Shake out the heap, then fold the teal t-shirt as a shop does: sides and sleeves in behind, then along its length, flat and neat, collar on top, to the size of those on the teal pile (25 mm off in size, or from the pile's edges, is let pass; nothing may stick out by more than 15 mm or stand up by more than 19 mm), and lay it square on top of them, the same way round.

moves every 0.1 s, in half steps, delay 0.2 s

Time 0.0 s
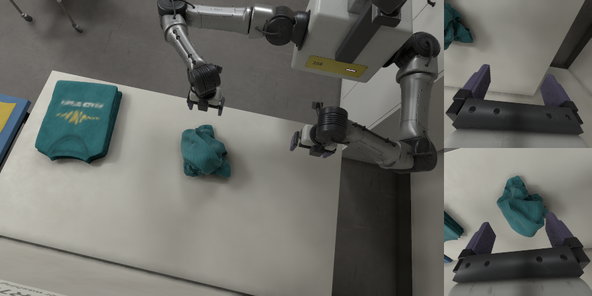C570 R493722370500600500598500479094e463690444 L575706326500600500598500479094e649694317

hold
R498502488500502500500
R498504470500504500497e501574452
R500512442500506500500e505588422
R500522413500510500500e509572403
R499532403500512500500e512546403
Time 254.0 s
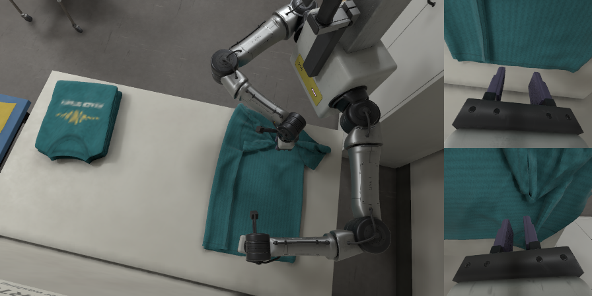C570 R567763350500600500501500600023e509715408 L533761253500600501598500478045e614713261

L445500528498510501500 B500500524
L445500528500510500500 B500500525
L444500530500510500500 B500500525
L444500530500510500500 B500500525
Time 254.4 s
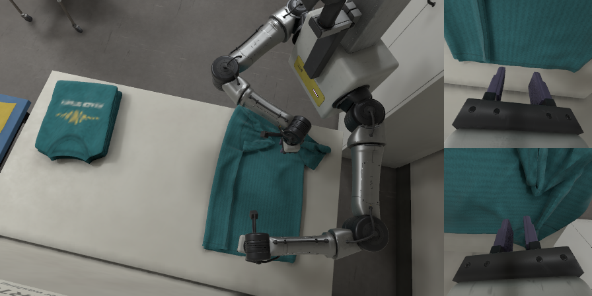C570 R573763347500600500494500600023e510715401 L533761253500600500598500478045e614715262

L444500530501510502500 B500500526
L444500530501510502500 B500500526
L444500530500510500500 B500500525
L444500530500510500500e447494511 B500500525
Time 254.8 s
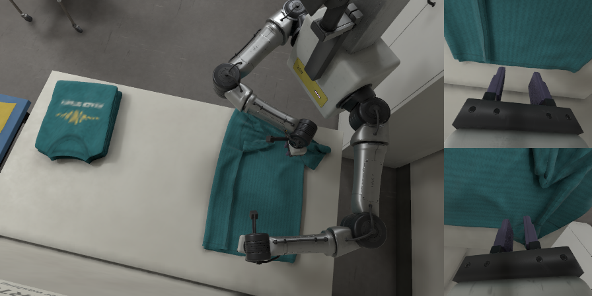C570 R578763344500600500486500599023e511715393 L533761253500600501598501478045e614716264

L444500530500510500500 B500500525
L445500528500510500500 B500500525
L447500530500510500500 B500500524
L448500529500510500500 B500500524
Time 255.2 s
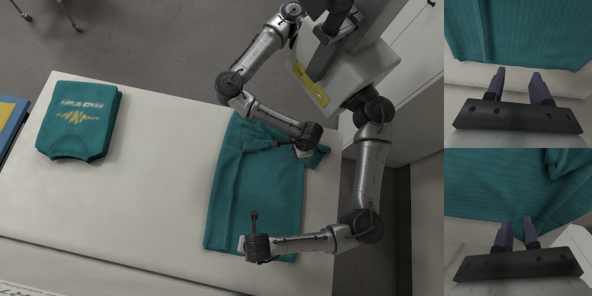C570 R583763342500600500479500598023e513716386 L533761253500600501598500478045e613716267

L447500527498510501500 B500500524
L448500526498510501500 B500500523
L451500526500510500500 B500500522
L451500526500508500500 B500500522
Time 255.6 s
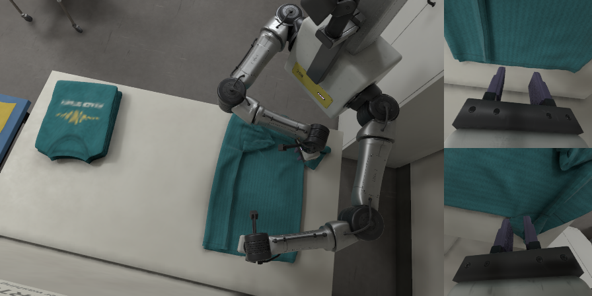C570 R588763340500600500472500596023e515716379 L533761253499600500597501478045e613716270

L453500525500508500500 B500500521
L454500523500508500500 B500500520
L457500524500508500500 B500500520
L459500522500508500500 B500500519
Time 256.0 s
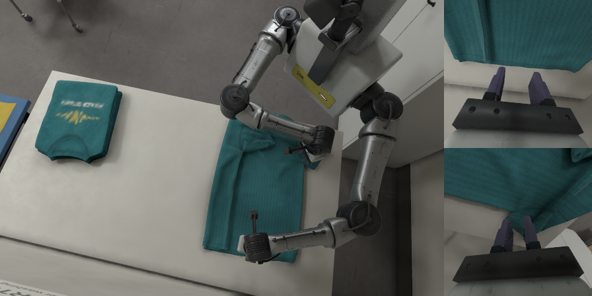C570 R592763339500600500466500594023e518716372 L533761253500600501597500478045e612717273

L462500520500508500500 B500500518
L463500518500506500500 B500500516
L465500517500506500500e470494515 B500500515
L469500516500506500500e471492512 B500500514
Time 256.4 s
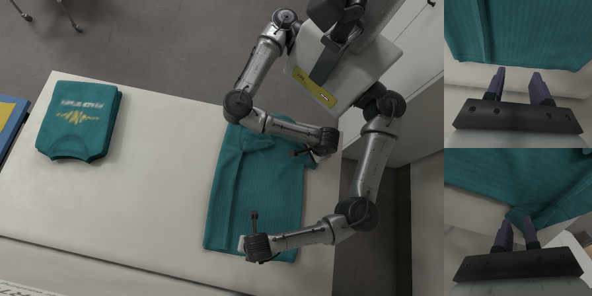C570 R597763338500600500461500592023e520716367 L533761253500600501597500477045e611717276

L470500515 B500500514
L473500515500504500500 B500500512
R500500500 L476498512498504501500 B500500511
L478500511498504501500 B500500510
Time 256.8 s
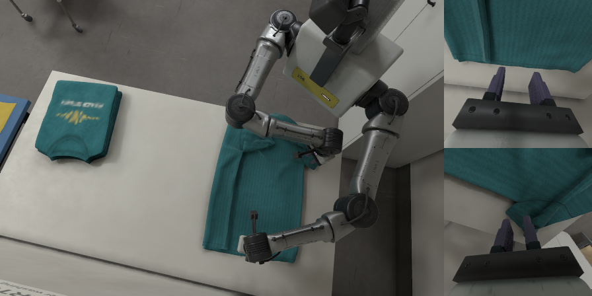C570 R600763337500600500457500590023e522716363 L533761253500600501598500478045e610716279

L484500509500504500500 B500500508
L485500507 B500500507
L487500506500502500500 B500500506
L491500505500502500500 B500500504
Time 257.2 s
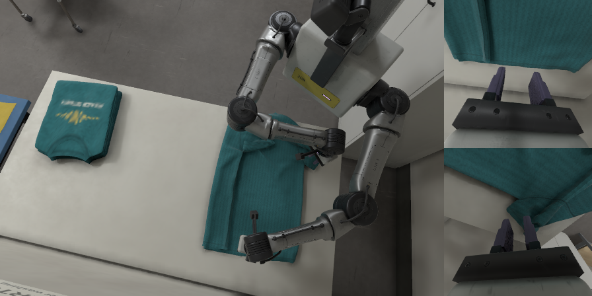C570 R602763337500600500454500589023e524716361 L533761253500600500598500478045e610716281

L494500502 B500500502
hold
hold
hold
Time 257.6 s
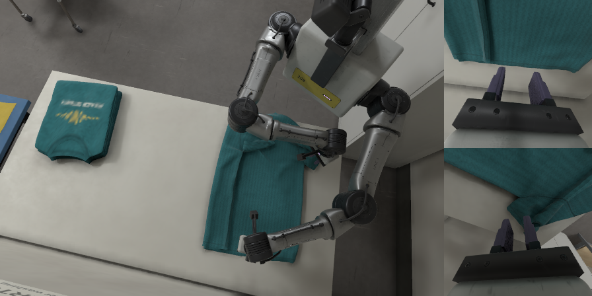C570 R603763337500600500453500588023e524716359 L533761253500600501598500478045e610716282

hold
R492500512502494499504 L512500498
R481500527503486497515 L526500496
R468502549506476495500 L543502492
R459502563508468494527 L558502490
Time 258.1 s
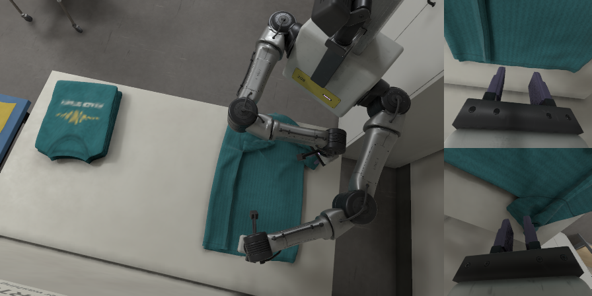C570 R603763337500600500453500588023e524716360 L533761253500600500598500478045e610716281

R456504569509464495500 L563502488
R459504566510464494528 L562502489500500500505
R464506562510464494500 L561502488
R468508558510464494522 L559502489
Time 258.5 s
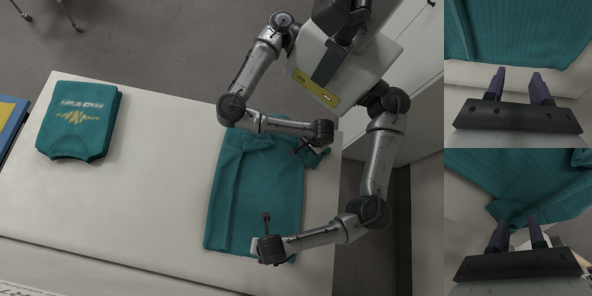C570 R596763348504600505437499578036e513717366 L543761251500600500598500478045e622717277

R473510557510464494500 L558504490
R476512555509464492515 L555506490502498499505e554496493
R482514552509464492500 L553506489502498499497
R486516549509464495514 L551506488
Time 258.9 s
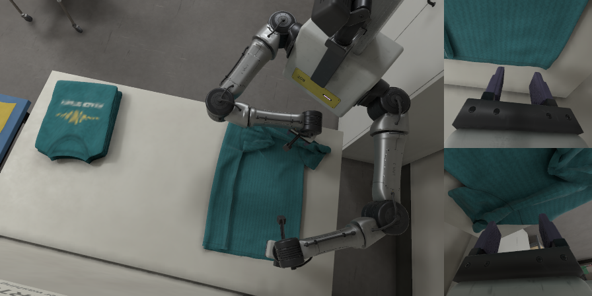C570 R588765362506599514417497555072e505720372 L557761249499600500598501478051e635718274

R491518545509464495500 L552508490
R494524542509466495500 L552510490
R497542537506478495500 L545518491
R501558528 L533526493
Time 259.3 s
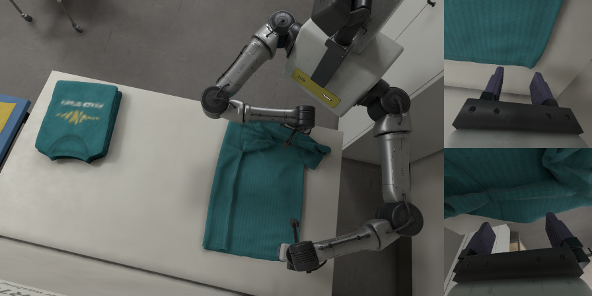C570 R584768372506598521406499534094e501724376 L567763247500600500598500479050e646718273

R501552520 L522524495
R501538510 L515514495
R500518503 L506506498
R500506500 L502502499
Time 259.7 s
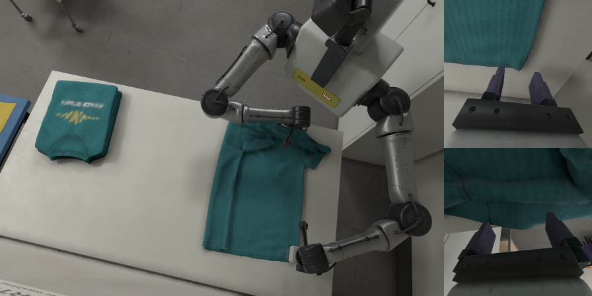C570 R584778379506597525402500521094e500731379 L576767245500600501598500479048e652720273

hold
hold
hold
hold
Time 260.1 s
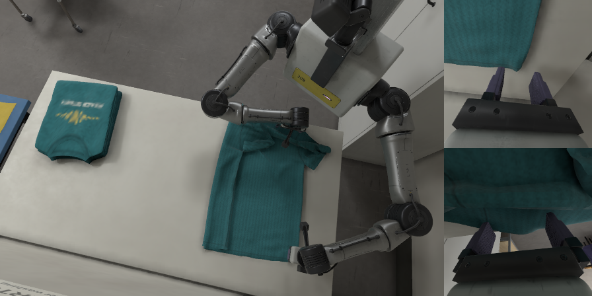C570 R584781380506597525402500521094e500733379 L577768244500600501598500479048e653720273

hold
R502500499 L501500502
hold
hold
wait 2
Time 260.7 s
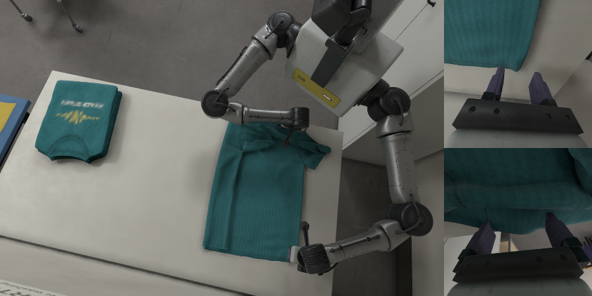C570 R584781380506597525402500521094e501733379 L577768245500600501598500479048e654720273

R498506501
R498510501
R498512501501500502500
R498510501
hold
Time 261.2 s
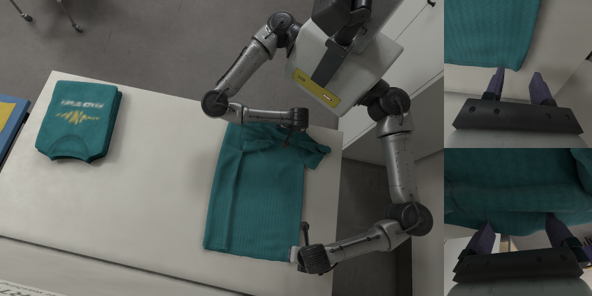C570 R584782380506597525402500521094e501733379 L577768245500600501598500479048e654720273

hold
L500500500
hold
R501502504
R501502510
R503504519500500500500
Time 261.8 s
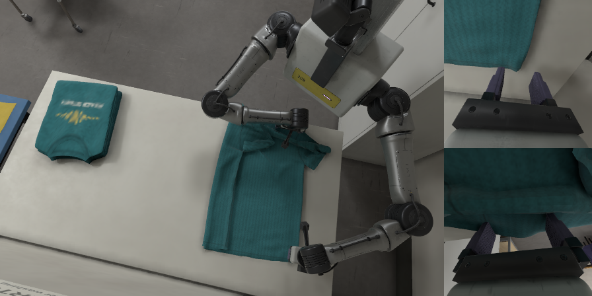C570 R584783380505597526402500521094e501734379 L577768245500600501598500479048e654720273

R505504525
R506504529
R506504529500500500500
R506504526
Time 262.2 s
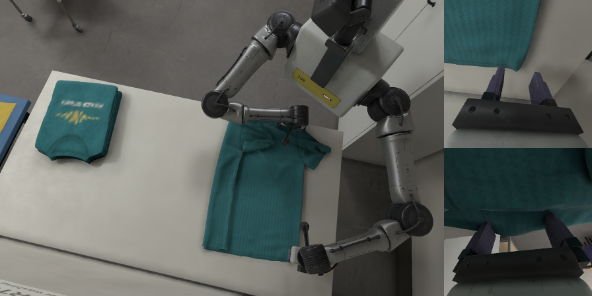C570 R585783383505597525402500521094e501735380 L577768244500600501598500479048e654720273

R505504522
R504504517
R503506513
hold
